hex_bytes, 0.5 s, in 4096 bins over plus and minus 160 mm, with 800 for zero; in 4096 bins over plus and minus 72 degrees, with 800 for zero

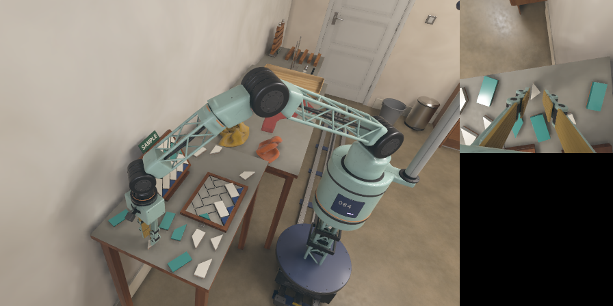R -219 1031 667, 0 100 0, -78 0 63, 38. Base. Camera 1084, 6 65 76, 100 -10 0

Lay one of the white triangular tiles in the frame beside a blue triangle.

8088008DD800800800C83800800800
